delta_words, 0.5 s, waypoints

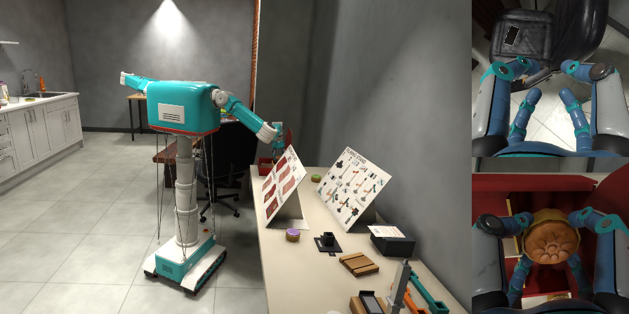R 310 626 1830, 13 99 2, 71 -8 -70, 52, tips 0 -32 123, 33 0 122, 0 34 123, -33 0 123. L -384 383 2328, 55 71 43, 83 -50 -25, 35, tips 0 24 123, 24 0 123, 0 -24 123, -24 0 123. Base. Camera 700, 1 32 95, 100 -3 0

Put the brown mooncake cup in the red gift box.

R down 40 tipaway 0 close 15t500522491i474499489m494471489r531499487 L right 0 tipaway 0 open 1t500500500i500500500m500500500r500500500 B500500500
